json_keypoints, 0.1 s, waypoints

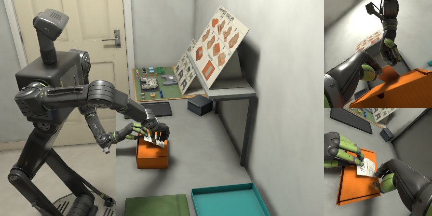R 486 51 893, 0 0 -100, 30 95 0, 21, tips 15 29 125, 21 65 125, 4 65 126, -12 65 122, -27 67 109. L 416 93 882, 94 18 -30, -28 -11 -95, 0, tips 15 -41 124, 20 -52 126, 4 -53 124, -12 -47 121, -28 -49 110. Base. Camera 789 -1190 1850, -18 84 -52, 98 21 -1
{"right": {"points": [486.0, 51.2, 1013.4, 480.0, 31.7, 893.4, 492.3, 70.4, 893.3], "thumb": [14.7, 29.1, 124.5], "index": [20.6, 64.6, 125.4], "middle": [4.1, 64.8, 125.6], "ring": [-12.4, 65.0, 121.7], "little": [-27.0, 67.3, 109.4]}, "left": {"points": [303.6, 71.0, 918.2, 413.1, 91.8, 872.7, 418.7, 94.1, 891.7], "thumb": [14.6, -41.5, 124.5], "index": [20.5, -51.7, 125.9], "middle": [3.7, -53.2, 123.9], "ring": [-12.0, -46.9, 120.7], "little": [-28.0, -48.8, 109.6]}, "base": [0.0, 0.0, 0.000]}

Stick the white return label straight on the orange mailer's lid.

{"right": {"points": [478.6, 94.8, 995.9, 472.8, 74.5, 876.1, 485.1, 112.7, 875.8], "thumb": [14.6, 29.3, 124.2], "index": [20.6, 64.8, 125.5], "ring": [-12.4, 64.9, 121.8], "little": [-27.1, 67.1, 109.3]}, "left": {"points": [302.4, 71.9, 919.4, 406.0, 91.0, 861.0, 413.8, 93.6, 879.2], "thumb": [16.1, -54.9, 119.3], "index": [20.4, -42.2, 122.3], "middle": [4.2, -48.0, 121.2], "ring": [-12.0, -47.3, 121.5]}, "base": [0.2, 0.1, 0.000]}
